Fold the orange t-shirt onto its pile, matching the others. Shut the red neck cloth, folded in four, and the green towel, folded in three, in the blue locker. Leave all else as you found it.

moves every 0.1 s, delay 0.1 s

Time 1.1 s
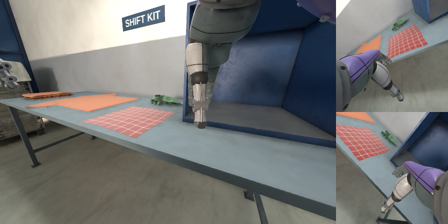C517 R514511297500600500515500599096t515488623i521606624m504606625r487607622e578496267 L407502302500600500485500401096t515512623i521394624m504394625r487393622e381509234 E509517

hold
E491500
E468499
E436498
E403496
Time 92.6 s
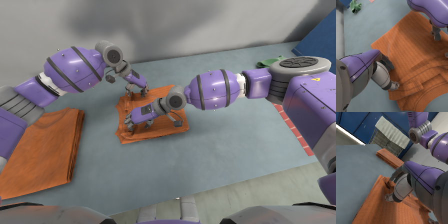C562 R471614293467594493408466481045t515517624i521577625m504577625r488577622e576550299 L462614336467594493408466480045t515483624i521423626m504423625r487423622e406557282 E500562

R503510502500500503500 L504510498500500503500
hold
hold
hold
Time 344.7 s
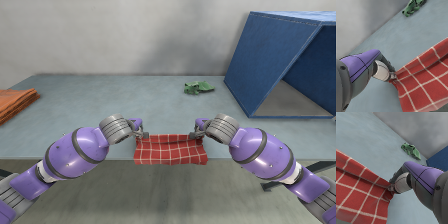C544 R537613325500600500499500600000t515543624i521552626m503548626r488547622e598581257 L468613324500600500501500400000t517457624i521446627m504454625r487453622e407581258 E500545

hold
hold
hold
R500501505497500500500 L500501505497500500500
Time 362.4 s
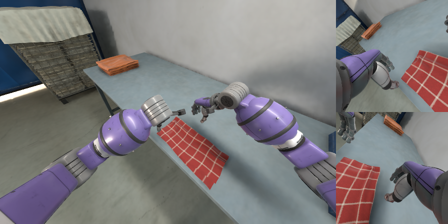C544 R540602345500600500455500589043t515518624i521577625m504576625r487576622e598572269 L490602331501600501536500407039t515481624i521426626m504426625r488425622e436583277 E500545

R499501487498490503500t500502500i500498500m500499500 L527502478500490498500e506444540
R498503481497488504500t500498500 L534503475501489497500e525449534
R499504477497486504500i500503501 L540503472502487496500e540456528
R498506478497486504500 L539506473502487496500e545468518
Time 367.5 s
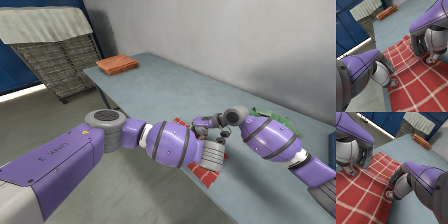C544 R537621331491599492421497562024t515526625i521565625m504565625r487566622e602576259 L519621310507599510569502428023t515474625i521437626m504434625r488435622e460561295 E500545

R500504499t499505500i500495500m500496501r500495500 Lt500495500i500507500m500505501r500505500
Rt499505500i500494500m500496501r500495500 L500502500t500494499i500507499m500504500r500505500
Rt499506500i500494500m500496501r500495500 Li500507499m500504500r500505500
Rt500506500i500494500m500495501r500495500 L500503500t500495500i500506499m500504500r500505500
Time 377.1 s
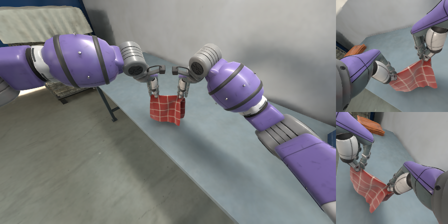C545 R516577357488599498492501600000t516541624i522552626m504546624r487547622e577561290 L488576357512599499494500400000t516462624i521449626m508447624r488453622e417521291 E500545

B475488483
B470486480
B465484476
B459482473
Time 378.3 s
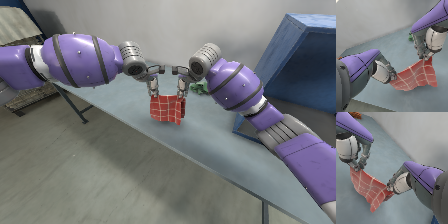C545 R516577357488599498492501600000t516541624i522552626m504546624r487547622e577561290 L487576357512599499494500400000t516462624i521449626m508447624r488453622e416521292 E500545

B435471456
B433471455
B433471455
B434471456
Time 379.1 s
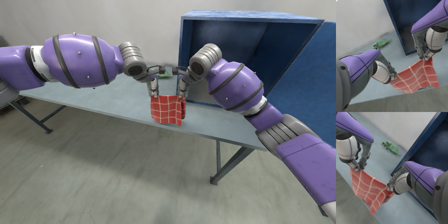C544 R516577357488599498492501600000t516541624i522552626m504546624r487547622e577561290 L487576357512599499494500400000t516462624i521449626m508447624r488453622e416521292 E500545

B447476464
B451477467
B456480470
B461482473
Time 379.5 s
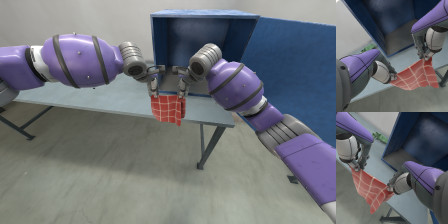C544 R516577357488599498492501600000t516541624i522552626m504546624r487547622e577561290 L487576357512599499494500400000t516461624i521449626m504448624r488453622e416521292 E500545

Lm501511494 B466484477
B471486481
B476489484
B482492488
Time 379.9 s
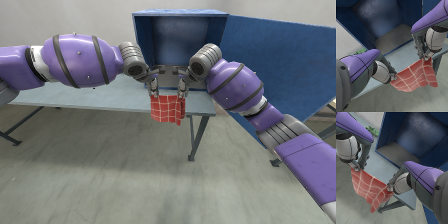C544 R516577357488599498492501600000t516541624i522552626m504546624r487547622e577561290 L487576357512599499494500400000t516461624i521449626m506448624r488453622e416521292 E500545

B488494491
B494497495
hold
hold
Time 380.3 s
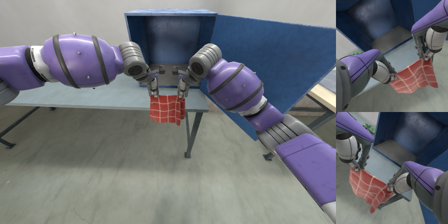C544 R516577357488599498492501600000t516541624i522552626m504546624r487547622e577561290 L487576357512599499494500400000t516461624i521449626m506448624r488453622e416521292 E500545

hold
hold
hold
hold
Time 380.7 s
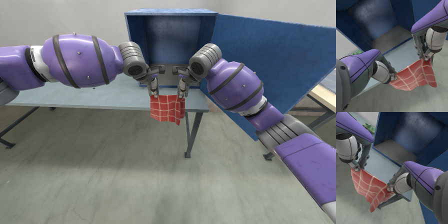C544 R516577357488599498492501600000t516541624i522552626m504546624r487547622e577561290 L487576357512599499494500400000t516461624i521449626m506448624r488453622e416521292 E500545

hold
Ri495469483
hold
hold
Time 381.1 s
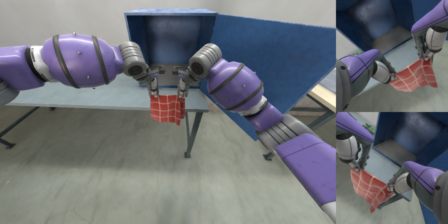C544 R516577357488599498492501600000t516541624i522552626m504546624r487547622e577561290 L487576357512599499494500400000t516461624i521449626m506448624r488453622e416521292 E500545

R500500500 L500500500
hold
hold
hold
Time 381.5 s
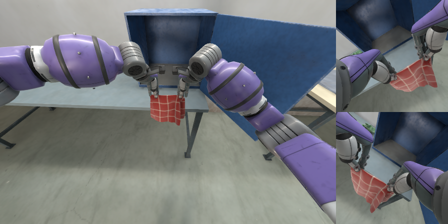C544 R516577357488599498492501600000t516541624i522552626m504546624r487547622e577561290 L487576357512599499494500400000t516461624i521449626m506448624r488453622e416521292 E500545

hold
hold
hold
hold
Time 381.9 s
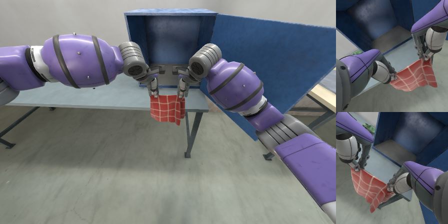C544 R516577357488599498492501600000t516541624i522552626m504546624r487547622e577561290 L487576357512599499494500400000t516461624i521449626m506448624r488453622e416521292 E500545

hold
hold
hold
hold
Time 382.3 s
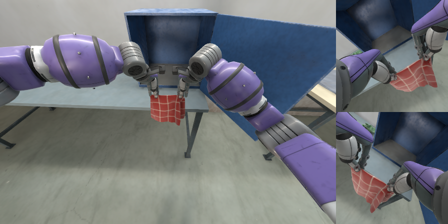C544 R516577357488599498492501600000t516541624i522552626m504546624r487547622e577561290 L487576357512599499494500400000t516461624i521449626m506448624r488453622e416521292 E500545

hold
hold
hold
hold
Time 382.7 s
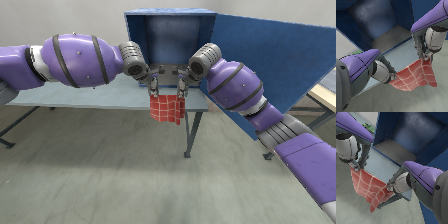C544 R516577357488599498492501600000t516541624i522552626m504546624r487547622e577561290 L487576357512599499494500400000t516461624i521449626m506448624r488453622e416521292 E500545

hold
hold
hold
hold
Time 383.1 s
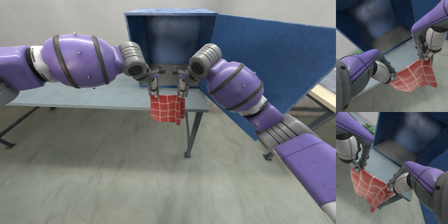C544 R516577357488599498492501600000t516541624i522552626m504546624r487547622e577561290 L487576357512599499494500400000t516461624i521449626m506448624r488453622e416521292 E500545

hold
hold
hold
hold
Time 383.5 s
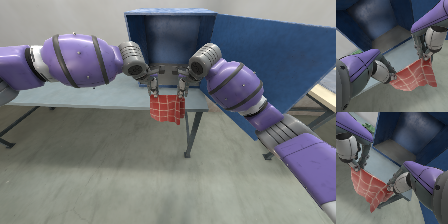C544 R516577357488599498492501600000t516541624i522552626m504546624r487547622e577561290 L487576357512599499494500400000t516461624i521449626m506448624r488453622e416521292 E500545

hold
hold
hold
hold
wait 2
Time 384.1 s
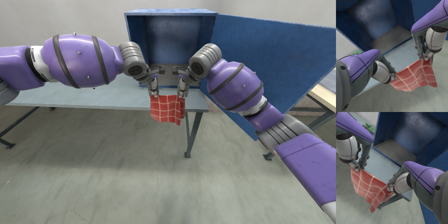C544 R516577357488599498492501600000t516541624i522552626m504546624r487547622e577561290 L487576357512599499494500400000t516461624i521449626m506448624r488453622e416521292 E500545

hold
hold
hold
hold
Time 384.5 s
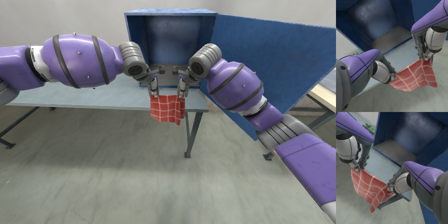C544 R516577357488599498492501600000t516541624i522552626m504546624r487547622e577561290 L487576357512599499494500400000t516461624i521449626m506448624r488453622e416521292 E500545

hold
hold
hold
hold
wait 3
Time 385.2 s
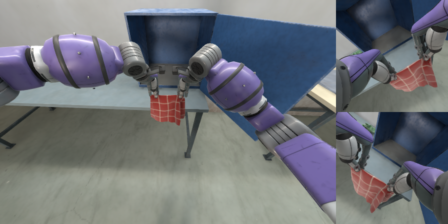C544 R516577357488599498492501600000t516541624i522552626m504546624r487547622e577561290 L487576357512599499494500400000t516461624i521448626m506448624r488453622e416521292 E500545

hold
hold
hold
hold
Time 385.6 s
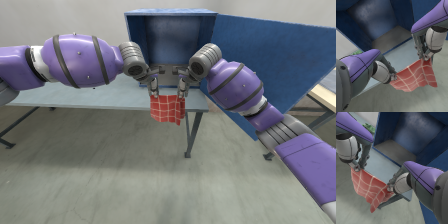C544 R516577357488599498492501600000t516541624i522552626m504546624r487547622e577561290 L487576357512599499494500400000t516461624i521448626m506448624r488453622e416521292 E500545

hold
hold
hold
hold
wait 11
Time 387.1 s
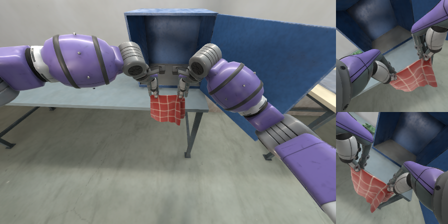C544 R516577357488599498492501600000t516541624i522552626m504546624r487547622e577561290 L487576357512599499494500400000t516461624i521448626m506448624r488453622e416521292 E500545

hold
hold
hold
hold
hold
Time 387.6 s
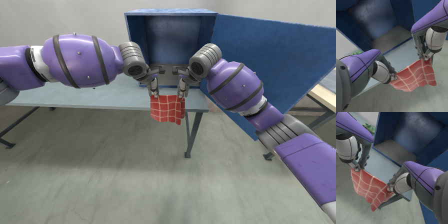C544 R516577357488599498492501600000t516541624i522552626m504546624r487547622e577561290 L487576357512599499494500400000t516461624i521448626m506448624r488453622e416521292 E500545

hold
hold
hold
hold
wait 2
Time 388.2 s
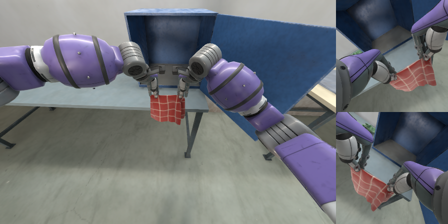C544 R516577357488599498492501600000t516541624i522552626m504546624r487547622e577561290 L487576357512599499494500400000t516461624i521448626m506448624r488453622e416521292 E500545

hold
hold
hold
hold
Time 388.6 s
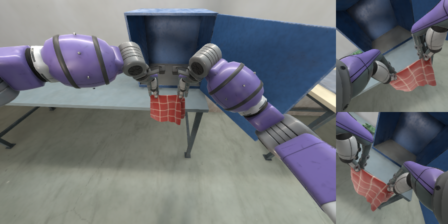C544 R516577357488599498492501600000t516541624i522552626m504546624r487547622e577561290 L487576357512599499494500400000t516461624i521448626m506448624r488453622e416521292 E500545

hold
hold
hold
hold
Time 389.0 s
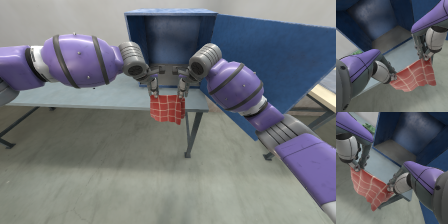C544 R516577357488599498492501600000t516541624i522552626m504546624r487547622e577561290 L487576357512599499494500400000t516461624i521448626m506448624r488453622e416521292 E500545

hold
hold
hold
hold
